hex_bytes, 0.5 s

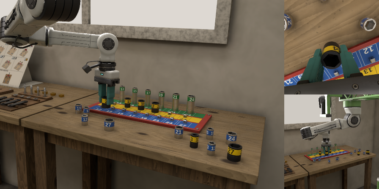R -130 289 1067, -1 100 -1, -75 0 66, 35. Base. Camera 356, 1 24 97, 100 -4 0

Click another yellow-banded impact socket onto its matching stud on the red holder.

3684AA7767F57E4A08FFB800800800
